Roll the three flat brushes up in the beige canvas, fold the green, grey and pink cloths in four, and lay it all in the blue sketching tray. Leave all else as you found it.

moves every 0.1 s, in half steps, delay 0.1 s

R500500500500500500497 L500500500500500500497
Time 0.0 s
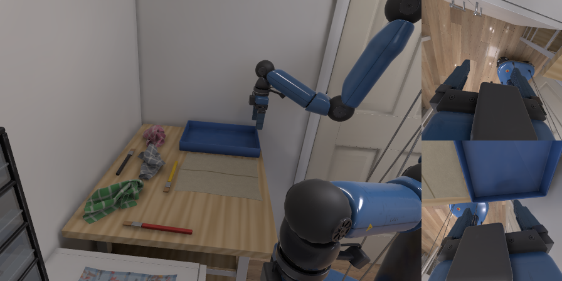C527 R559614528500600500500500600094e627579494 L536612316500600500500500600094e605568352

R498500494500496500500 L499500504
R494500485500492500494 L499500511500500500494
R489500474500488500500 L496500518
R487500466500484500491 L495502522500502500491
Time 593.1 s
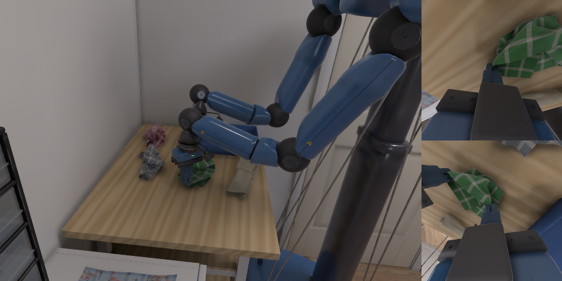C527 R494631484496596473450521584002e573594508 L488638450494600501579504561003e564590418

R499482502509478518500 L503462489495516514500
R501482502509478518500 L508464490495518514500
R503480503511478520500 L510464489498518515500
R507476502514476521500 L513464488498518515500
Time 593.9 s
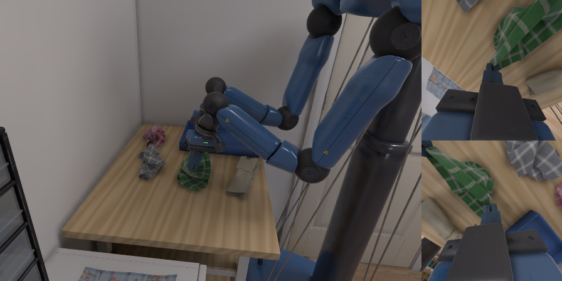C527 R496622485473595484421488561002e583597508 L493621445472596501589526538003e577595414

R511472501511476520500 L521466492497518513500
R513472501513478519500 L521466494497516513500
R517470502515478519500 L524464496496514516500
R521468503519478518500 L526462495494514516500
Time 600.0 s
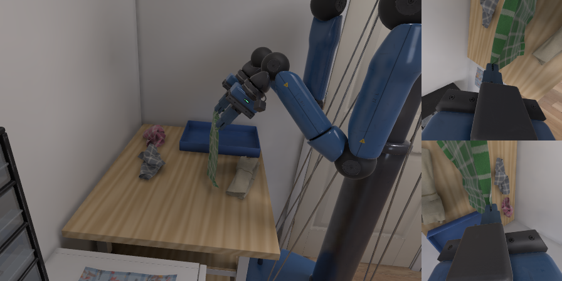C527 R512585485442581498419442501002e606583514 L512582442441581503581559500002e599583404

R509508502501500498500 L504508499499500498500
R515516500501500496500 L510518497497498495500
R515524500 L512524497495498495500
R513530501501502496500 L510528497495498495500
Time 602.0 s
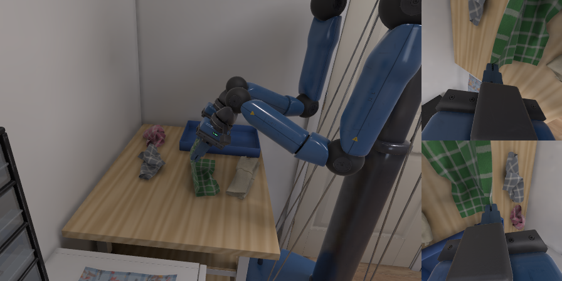C527 R497614485449586498414449501002e600583511 L494612442449586500586551499002e592583407

R466526503 L465528499
R466526503501500498500 L465528499499500498500
R463528501 L461530500
R459530502501502498500 L456530499
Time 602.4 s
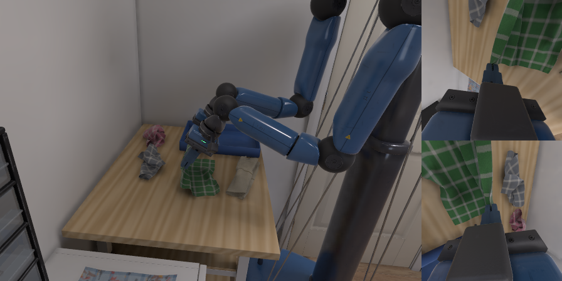C527 R489620485450587498413450501002e594583509 L486618442450587501587550500002e587582409

R455532503501502498500 L454532500499500498500
R453532502501500498500 L452534500499500496500
R457530501 L454532500
R463526501499500498500 L458526499499500498500
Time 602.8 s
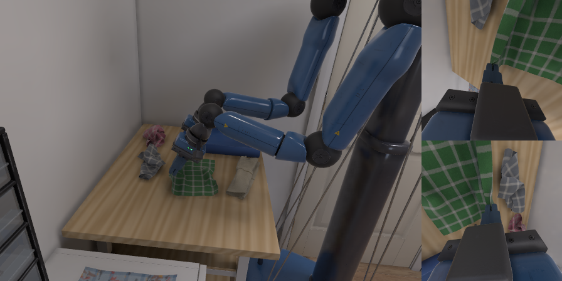C527 R480627485452588499412452501002e585582507 L476626442452588501588548499002e578580412

R472518503499500498500 L471518499
R480510503501500498500 L482512501
R492504502 L491506498
hold
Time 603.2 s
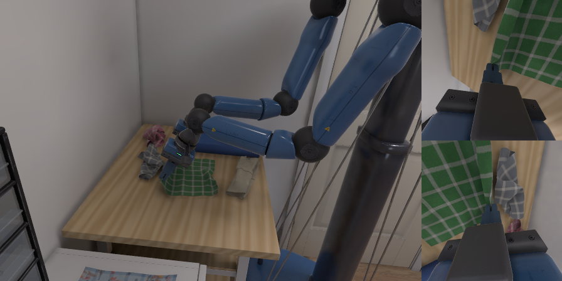C527 R473632485453588499412453501002e578580505 L469631442453588501588547499002e572578414

R501500502
R501500502
R501500502500500500500 L502500499
R505498503 L510500499
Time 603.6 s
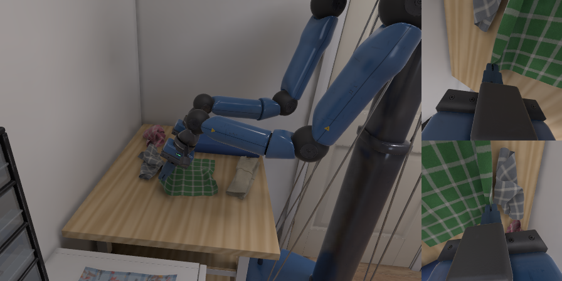C527 R473632485453588499412453501002e578580505 L469631442453588501588547499002e572578414

R507496502 L523498500500498500500
R513494501500498500500 L535494499
R516494500498496501500 L545494499498498499500
R519494501 L548496502
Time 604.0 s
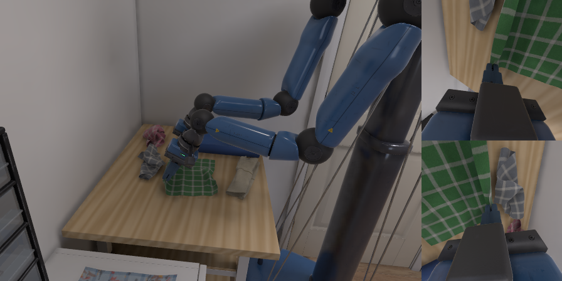C527 R474631485453588498412453500002e579581506 L473630442453588501588547500002e576580413

R521496501500498500500 L546498502500498500500
R525498500499498498500 L546500500500496500500
R529500501499498498500 L544500501
R535500501 L542502501499498498500
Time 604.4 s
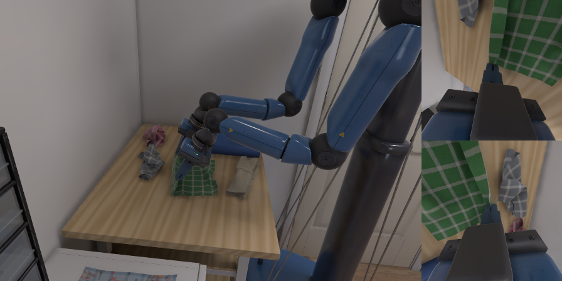C527 R479630485454589496411454499002e584582507 L484630443453588499588547502002e584582410

R540500502501498498500 L542502501
R540502502 L539502500499498498500
R538502502499498498500 L537502501501498498500
R533504502 L533504502
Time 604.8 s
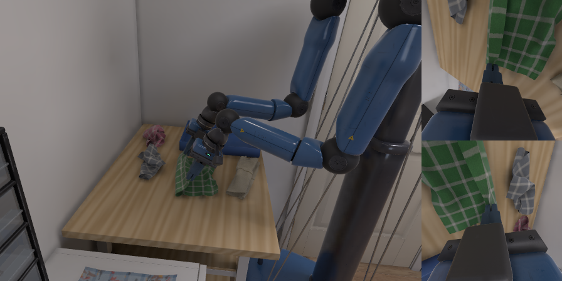C527 R487631485455589496411455498002e591583508 L493630443454589498589546503002e591583408

R529510501 L529510501499500498500
R527514501501498498500 L527512499499498498500
R525516502 L527516499499498496500
R525518502 L523518500
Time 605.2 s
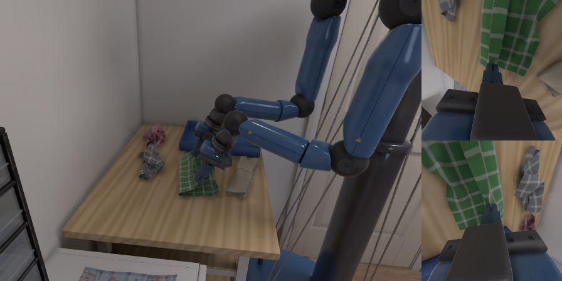C527 R494633486456590495410456497002e597583510 L500632443455589498589545504002e596583406

R523518502 L523518500
R523516500 L525518500
R523518500 L523518500
R519516501 L519516501
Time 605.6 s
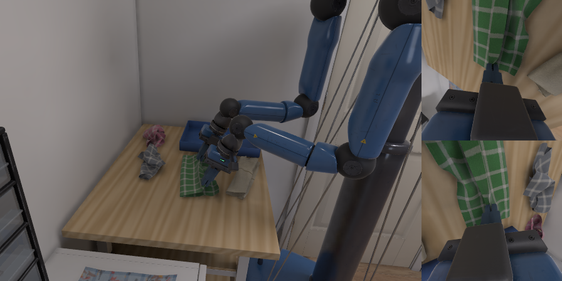C527 R499637486456590495410456497002e602583511 L505636444456590498590544504002e599583404

R515512502 L515512500
R507506502 L506506500
L502502499
R500500500
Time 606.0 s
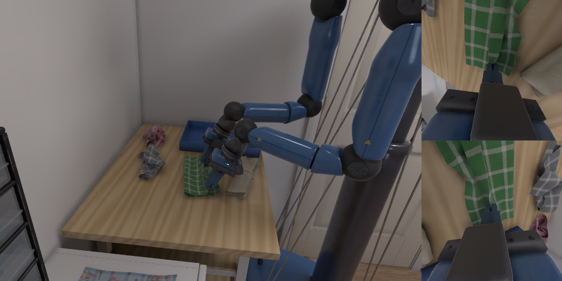C527 R502639486456590495410456497002e605583512 L508639444456590498590544504002e601583402

hold
hold
R504504501 L504504499
R507508502502500499500 L508510500
R511512503 L513514501
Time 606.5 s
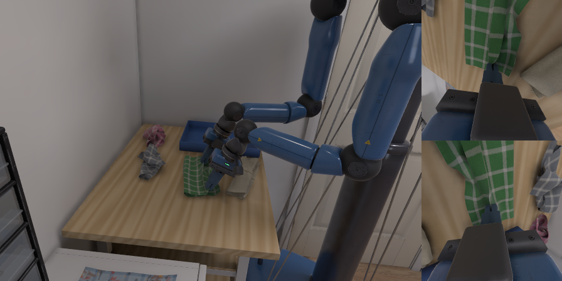C527 R503640486456590495410456497002e605583512 L508639444456590498590544504002e601583402

R513514503 L513516501
R511512503502500499500 L510514499
R509508502 L508510498
L506506498
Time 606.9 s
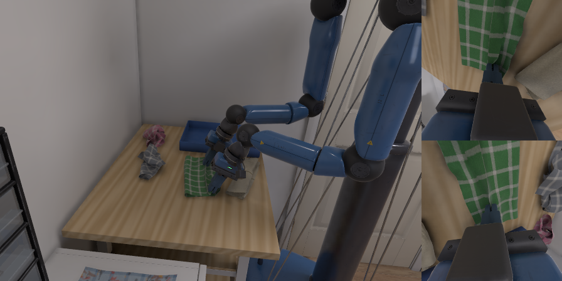C527 R505642487457590496410456496002e607583513 L511642444456590498590544504002e603583401

hold
hold
hold
R501498502500500500510 L500498500500500500510
R500496500500500500515 L500496500500500500515
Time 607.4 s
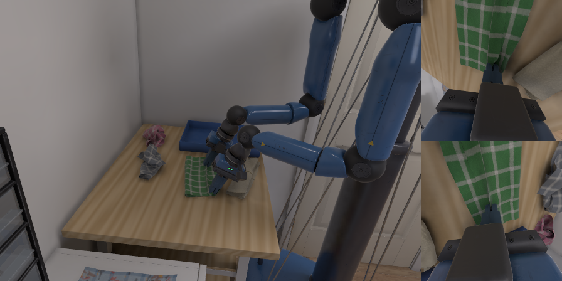C527 R506643487457590496410457496002e607583513 L511643444456590498590544504002e603583401

R500494500 L499494498
R498494501500502500521 L499492498500500500524
R500494500 L500494500
L500496500
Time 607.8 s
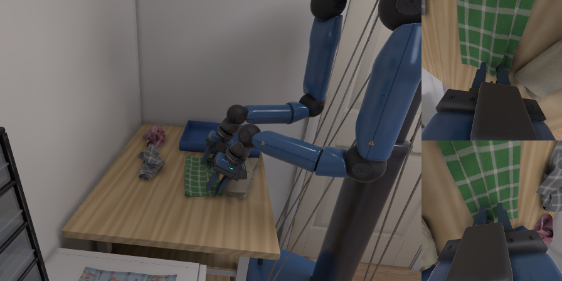C527 R506642487457590496410457497026e607583513 L511642444456590498590544504026e603583401

R500498500
R500498500 L501498502
R504492501 L504492501
R508484500 L506484500
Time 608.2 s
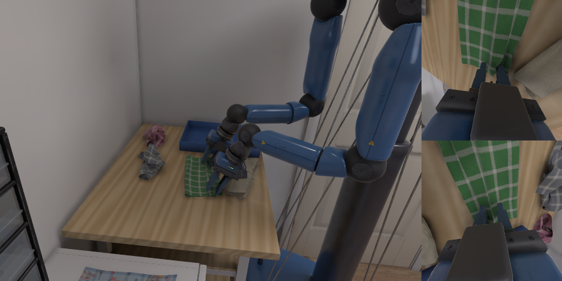C527 R506641487457590496410457497026e607583513 L511641444456590498590544504026e603583401

R510478499 L511478501
R513474501 L515474500
R517470502 L515470496
R516468500 L516468492
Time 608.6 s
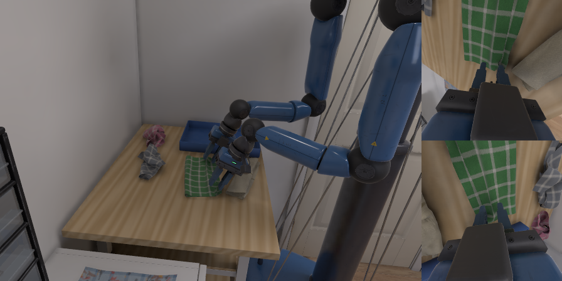C527 R508636487457590496410457497026e609583514 L514636444456590498590544504026e605583400

R515472500 L514472492
R511480501 L511478493
R504488501 L505488495
hold
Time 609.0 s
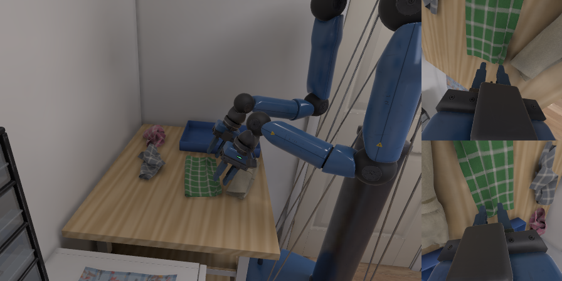C527 R511631487457590496410457497026e612583515 L517631442456590498590544504026e608583398

hold
hold
hold
R496502501502500493495 L497502503500500492496
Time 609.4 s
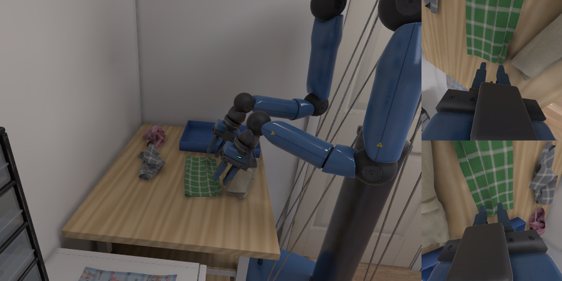C527 R511631487457590496410457497026e612583515 L517631442456590498590544504026e608583398

R494506502502500485500 L491506504500500484500
R490512503502500477500 L487512505500500477496
R487516505501500473500 L485516506501500473500
R487518505503500470496 L484516508501500471496
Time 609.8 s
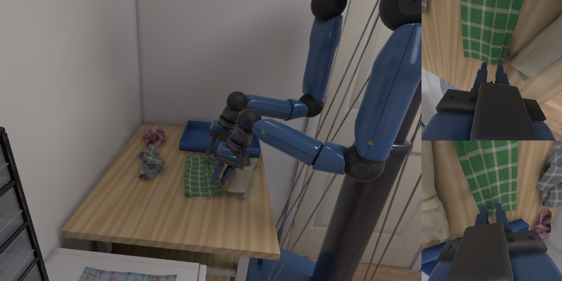C527 R510632487469595498405469496021e606583513 L515633443468595499595532504022e603583402

R489518505503500470500 L486516508501500471500
R491516504501500473496 L487518505501500473496
R493516504502500477500 L489518505502500477496
R494518502502500483496 L493518504500500484500
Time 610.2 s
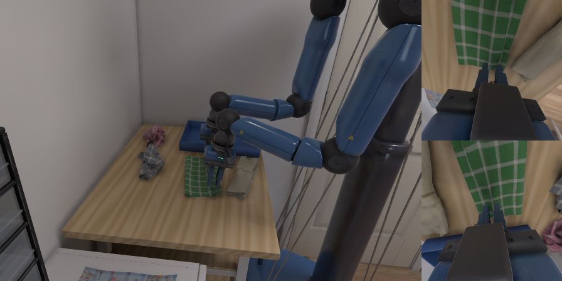C527 R507636489489599499401489496013e592583509 L511637445489599500599511504018e590583408

R496520501501500489500 L497518503499500488496
R500522500500500494497 L498522501500500494496
R502524499 L500524500
R504522501 L504524499500500500497
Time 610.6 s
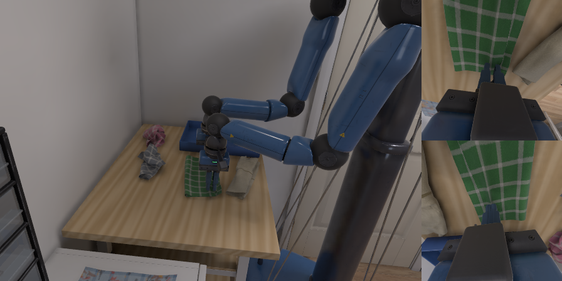C527 R506641489497600500400497496000e586582507 L510641445497600500600503504011e584582411

R504518501 L504518501
R506510500 L506510500500500500497
R510504499 L508504500
R513500501 L512502499
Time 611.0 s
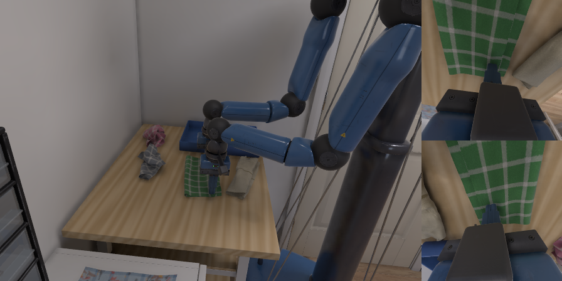C527 R508645489497600500400497496000e587582508 L511644445497600500600503504000e585582411

R513500501 L516502498
R511500501 L514502498
R508500500 L512502499
R506492498 L508494498
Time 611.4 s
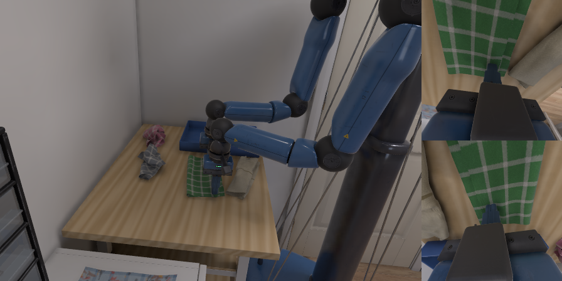C527 R510645489497600500400497496000e589583508 L514644445497600500600503504000e587582410

R501482498 L503484497
R497472497 L499474496
R497468495 L499466496
R499470496 L501470496
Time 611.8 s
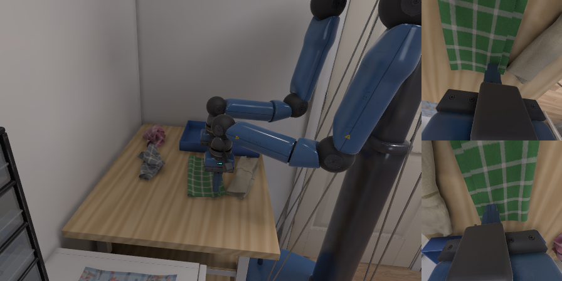C527 R510640489497600500400497496000e590583508 L514640444497600500600503504000e588582409

R499478498 L501478498
R498488499 L499488498
hold
hold
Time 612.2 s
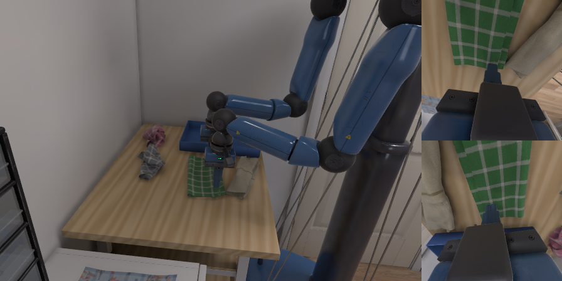C527 R510636488497600500400497496000e589583508 L515636444497600500600503504000e588582409

hold
R506502500500500500509 L502502508500500500509
R510504499500500500517 L505504517500500500517
R512506499 L506506523
R515508500500500500525 L509508525500500500525
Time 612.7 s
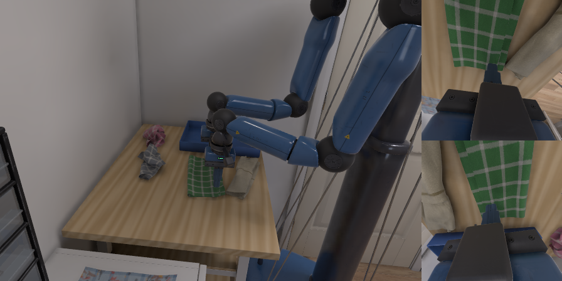C527 R511637488497600500400497496000e590583508 L515637446497600500600503504000e588582409

R515512500499500498500 L507512525
R512514499499500498522 L506512523499500498521
R510514499 L505512517
R508514500 L503514512
